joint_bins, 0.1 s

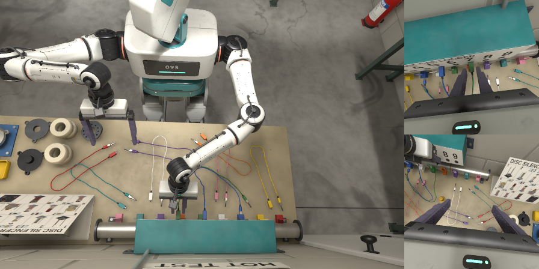R joints 122 53 -84 125 99 -96 72, 415 -197 377, 44 1 -90, 2 -100 0, 128. L joints 98 9 -94 67 77 -77 58, 645 27 235, 43 -1 -91, -3 -100 -1, 29. Torso joints 356. Base. Camera 671 28 1214, -32 9 -94, 2 100 9

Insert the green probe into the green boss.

128 128 128 128 128 128 128 255 131 132 130 135 128 124 133 57 128 128 128 128
